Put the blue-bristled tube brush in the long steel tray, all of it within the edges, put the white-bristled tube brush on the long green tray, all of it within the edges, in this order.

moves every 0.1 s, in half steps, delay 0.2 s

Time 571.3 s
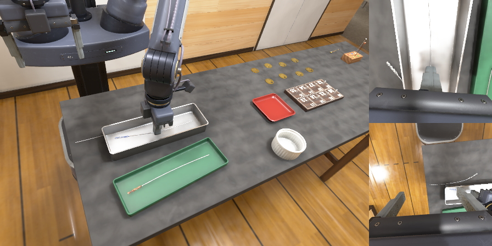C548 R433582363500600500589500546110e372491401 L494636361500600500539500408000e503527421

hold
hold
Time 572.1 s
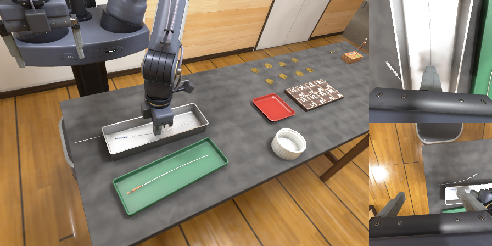C548 R433582363500600500589500546110e372491401 L494636361500600500539500408000e502527421

L499498502498500499507
hold
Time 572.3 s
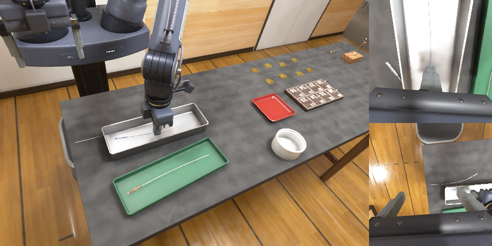C548 R433582363500600500589500546110e372491401 L494636361500600500539500408000e503527421

hold
hold
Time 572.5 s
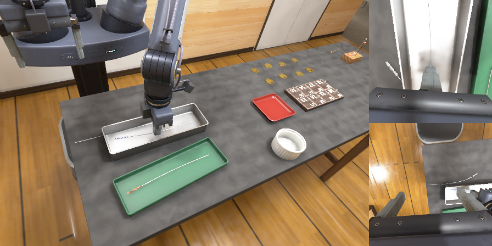C548 R433582363500600500589500546110e372491401 L494635361500600500539499408003e502526421

hold
hold
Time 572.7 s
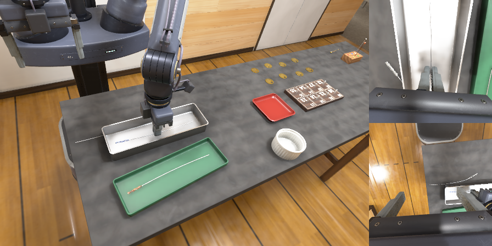C548 R433582363500600500589500546110e372491401 L494635361500600500539499408004e502526421

R507514497500480500488 L501480503500500500507
R514530492500458500472 L502456504500500500516
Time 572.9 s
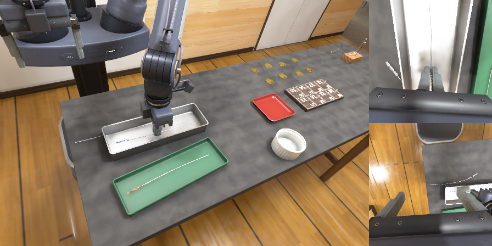C548 R433582363500600500589500546110e372491401 L494635361500600500539499408004e502526421

R521542490500442500500 L506426509
R524548489498434499460 L513408517500500500528
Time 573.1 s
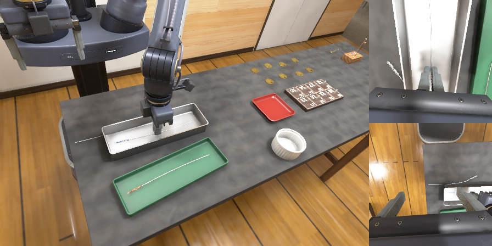C548 R434584363500600500584500554110e373492400 L494633361500600500539499408004e502526421

R525552487498428499467 L525408539
R525554487500426500465 L536418563502500501514
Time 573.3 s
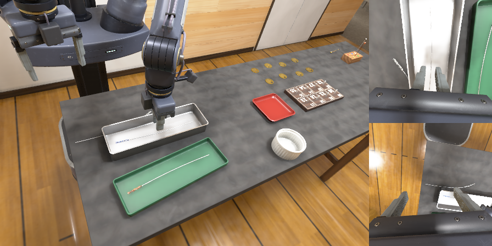C548 R437588361500600500571500571090e375493397 L495625362500600499539499408026e502522424

R525552487500428500500 L542434579
R526554486498428499479 L545438586500500500515
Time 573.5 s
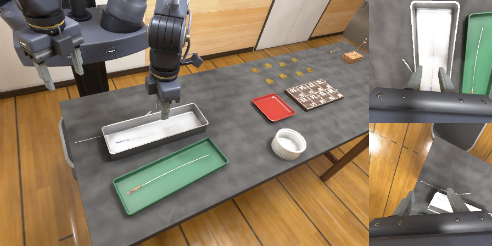C548 R439594360500600500550500587061e378496393 L498616366501600499539499408040e503515430

R526558486498428499500 L547440589
R527562487500428500488 L546442588500500500513
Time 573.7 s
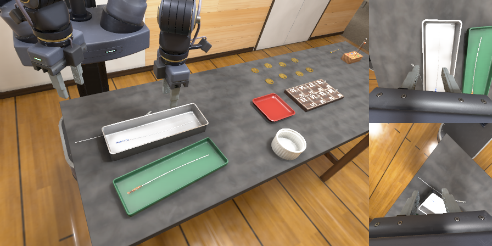C548 R443601358500600500519500598034e382501386 L504608377500600499539499408061e506507444

R529570485500428500500 L545444586
R530574483498434499500 L541448581502500501506
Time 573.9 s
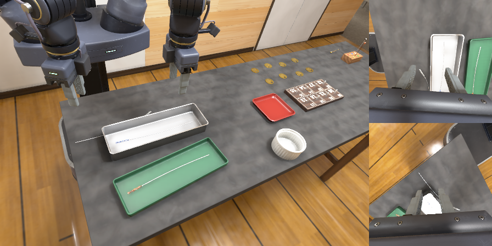C548 R445606357500600500501500600026e384503384 L507603384500600499539499408068e506504448

R523564486498450499500 L533458564
R515550491498466499500 L525468547
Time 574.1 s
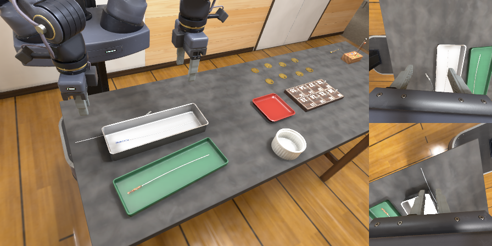C548 R448613355499600500475500597022e387508378 L512598392500600499539499408079e506500458

R508524495498484499500 L511484524
hold
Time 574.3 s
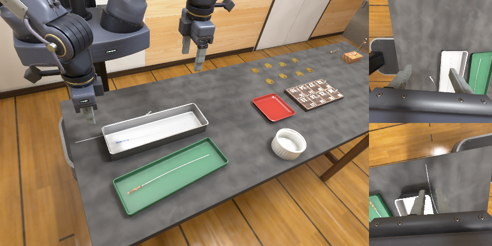C548 R451621353500600500457500591022e392514373 L516593399500600499539499408080e505497468

hold
hold
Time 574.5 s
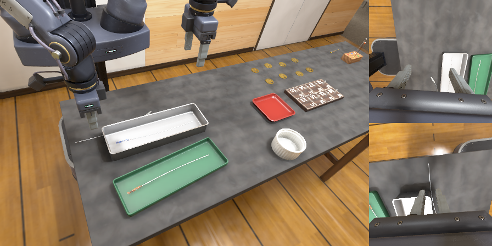C548 R451622353500600499455500589022e392515373 L516592400500600500539500408080e504496469

hold
hold
R496498502
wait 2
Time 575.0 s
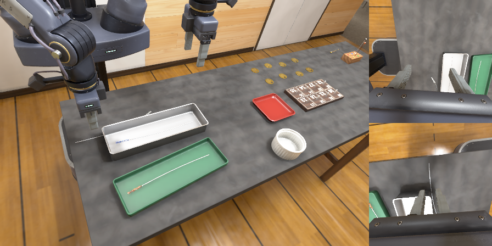C548 R451622353500600499455501590022e392515373 L516592400500600500539500408080e504496468

hold
R498516499503500499500
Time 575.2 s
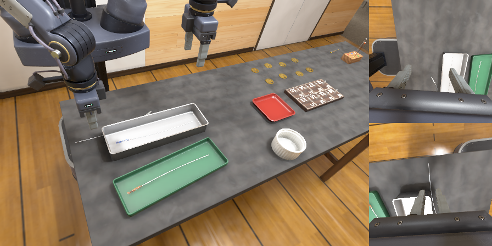C548 R451622353500600499456501590022e392515373 L516592400500600500539500408080e504496468

R498534499
R498556499
R499564502
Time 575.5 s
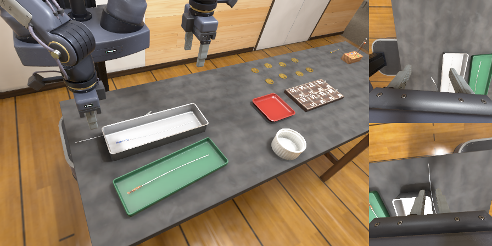C548 R451623353500600500455500590022e392516372 L516592400500600500539500408080e504496468

R498558503
R499536502
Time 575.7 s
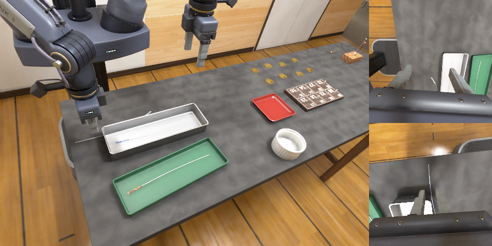C548 R451628353500600501456499590022e394519371 L516592400500600500539500408080e504496468

R500514500
R499504502
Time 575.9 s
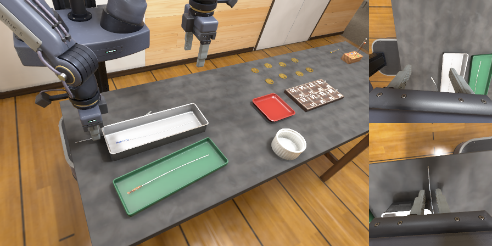C548 R451635353500600501456499590022e396522369 L516592400500600500539500408080e504496468

hold
hold
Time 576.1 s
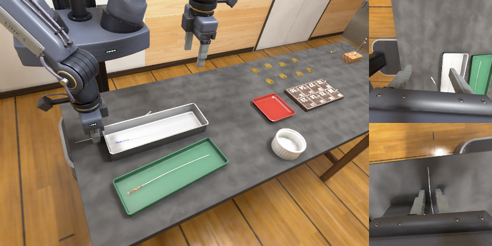C548 R451637353500600501456499590021e397523368 L516592400500600500539500408080e504496468

R499498502500500500497
hold
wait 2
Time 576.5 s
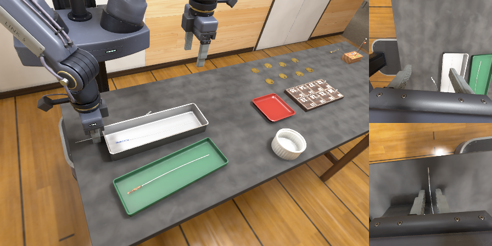C548 R451637353500600500456500590022e397523368 L516592400500600500539500408080e504496468

R499500502500500500497
hold
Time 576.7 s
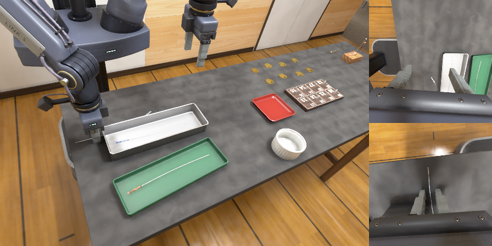C548 R451637353500600501456500590019e397523369 L516592400500600500539500408080e504496468

R497498501500500500497
hold
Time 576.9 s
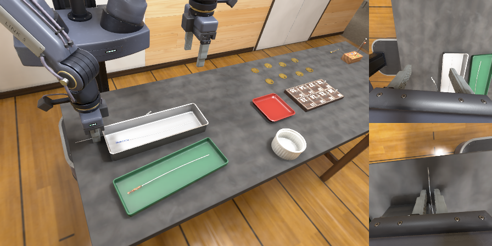C548 R451637353500600501456499590016e397523368 L516592400500600500539500408080e504496468

R497500501500500500497
R499500502
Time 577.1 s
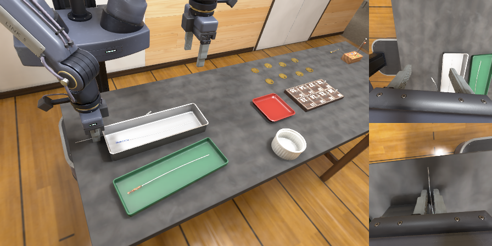C548 R451637353500600501456499590013e397523369 L516592400500600500539500408080e504496468

R499498502500500500497
hold
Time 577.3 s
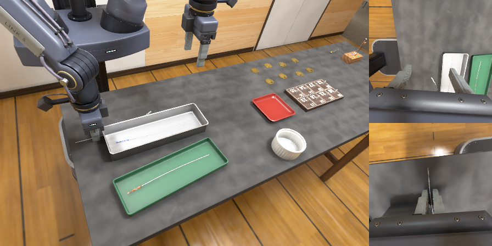C548 R451637353500600501456499590010e397523368 L516592400500600500539500408080e504496468

R499500502500500500497
hold
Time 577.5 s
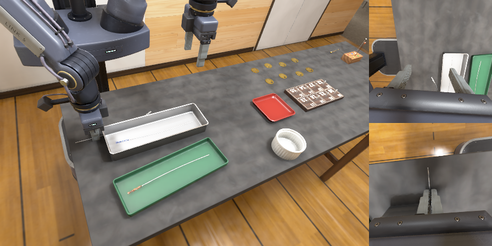C548 R451637353500600501456499590003e397523368 L516592400500600500539500408080e504496468

hold
hold
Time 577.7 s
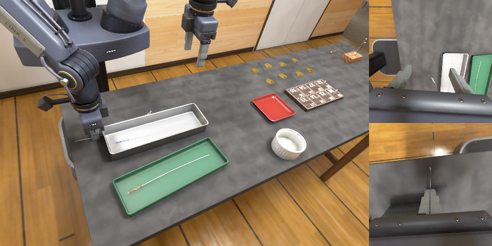C548 R451637353500600501456499590000e397523368 L516592400500600500539500408080e504496468

hold
R494490510
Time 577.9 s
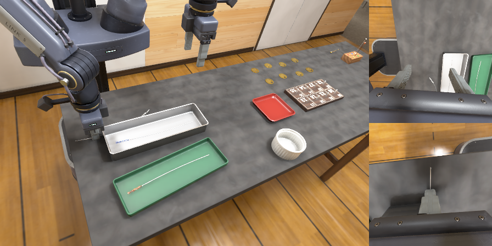C548 R451637353500600501456499590000e397523368 L516592400500600500539500408080e504496468

R489476521
R488456523
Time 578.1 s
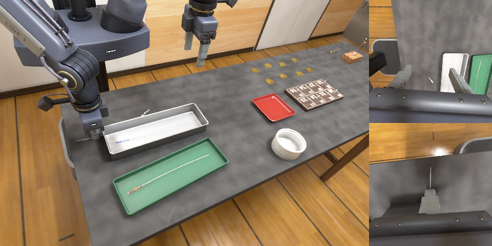C548 R451637353500600501456499590000e397523368 L516592400500600500539500408080e504496468

R490440520
R490430515
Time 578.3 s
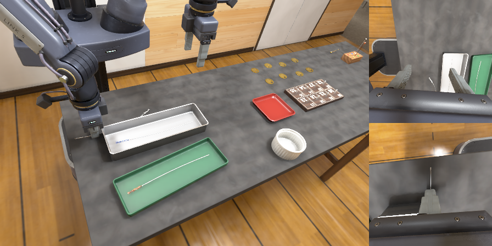C548 R450635355500600501455499590000e396521370 L516592400500600500539500408080e504496468

R492426512
R495422508
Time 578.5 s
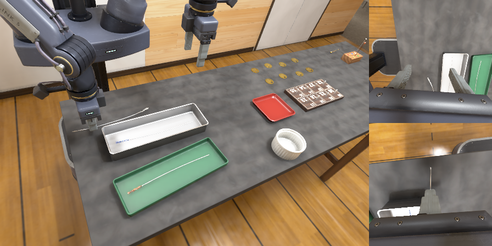C548 R449629357500600500456500590000e394517372 L516592400500600500539500408080e504496468

R498422503
R499436502
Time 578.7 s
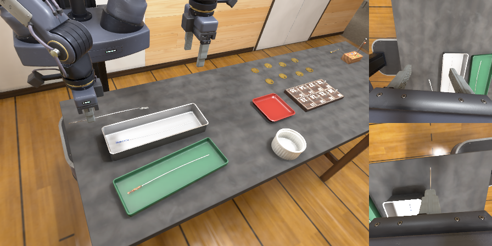C548 R448620358500600500456500590000e389511376 L516592400500600500539500408080e504496468

R499452502
R497474501
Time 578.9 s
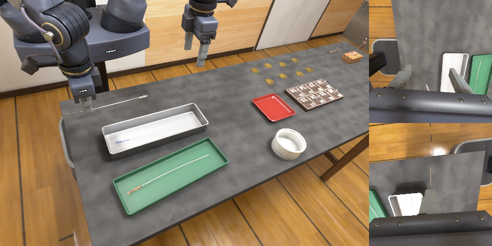C548 R448614358500600500455500590000e387509377 L516592400500600500539500408080e504496468

hold
hold
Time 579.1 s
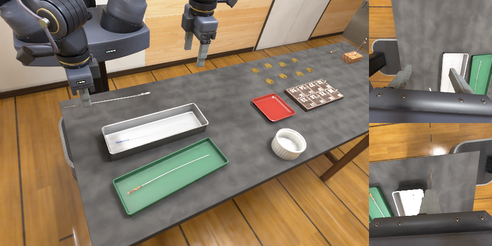C548 R448609358500600501456499590000e386507379 L516592400500600500539500408080e504496468

hold
hold
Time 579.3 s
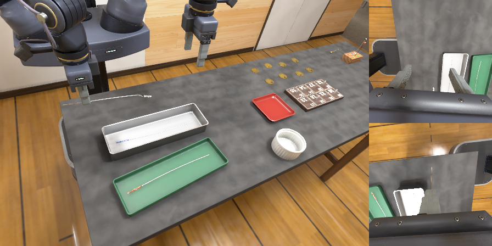C548 R448608358500600501456499590000e385507379 L516592400500600500539500408080e504496468

hold
hold
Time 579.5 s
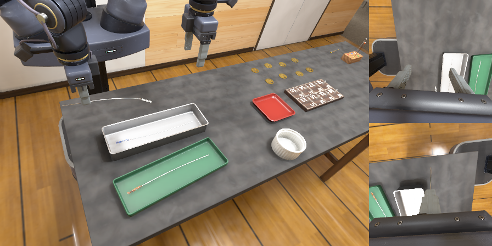C548 R448608358500600501456499590000e385507379 L516592400500600500539500408080e504496468

hold
hold
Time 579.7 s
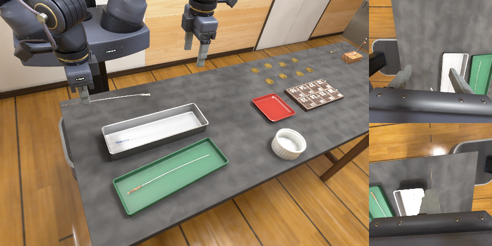C548 R448608358500600501456499590000e385507379 L516592400500600500539500408080e504496468

hold
hold
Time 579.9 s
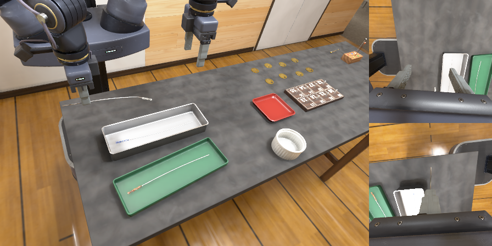C548 R448608358500600501456499590000e385507379 L516592400500600500539500408080e504496468

hold
hold
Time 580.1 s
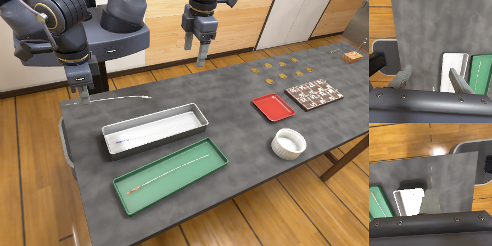C548 R448608358500600501456499590000e385507379 L516592400500600500539500408080e504496468

hold
hold
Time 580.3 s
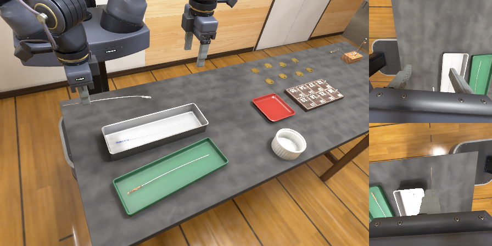C548 R448608358500600501456499590000e385507379 L516592400500600500539500408080e504496468

hold
hold
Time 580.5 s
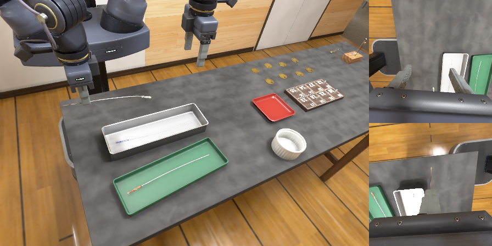C548 R448608358500600501456499590000e385507379 L516592400500600500539500408080e504496468

hold
hold
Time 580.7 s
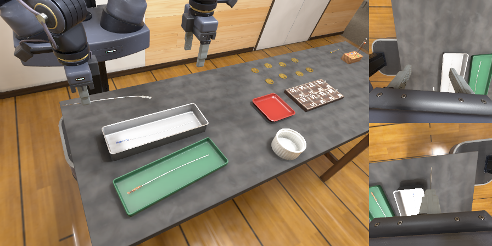C548 R448608358500600501456499590000e385507379 L516592400500600500539500408080e504496468

hold
hold
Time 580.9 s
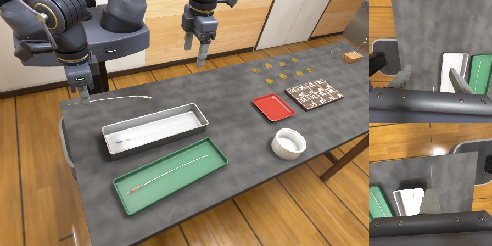C548 R448608358500600501456499590000e385507379 L516592400500600500539500408080e504496468

hold
hold
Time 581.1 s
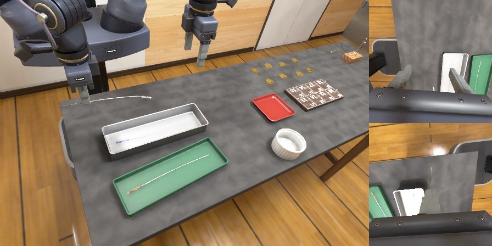C548 R448608358500600501456499590000e385507379 L516592400500600500539500408080e504496468

hold
hold
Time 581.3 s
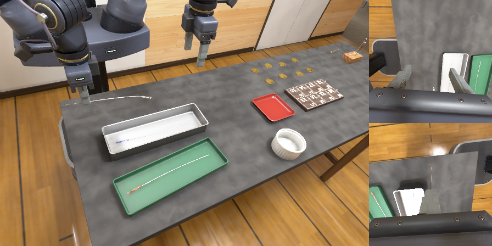C548 R448608358500600501456499590000e385507379 L516592400500600500539500408080e504496468

hold
hold
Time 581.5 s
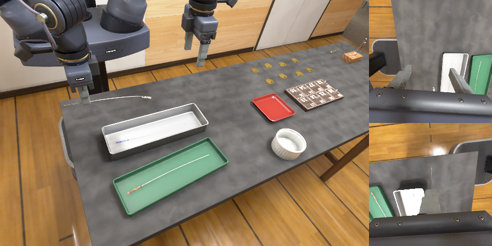C548 R448608358500600501456499590000e385507379 L516592400500600500539500408080e504496468

hold
hold
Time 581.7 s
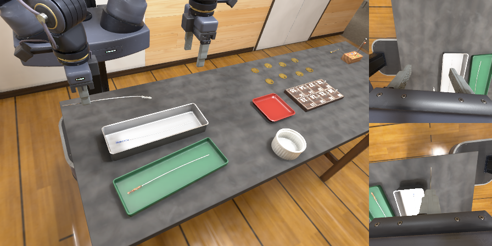C548 R448608358500600501456499590000e385507379 L516592400500600500539500408080e504496468

hold
hold
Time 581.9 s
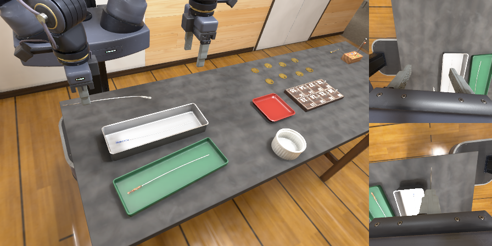C548 R448608358500600501456499590000e385507379 L516592400500600500539500408080e504496468

hold
hold
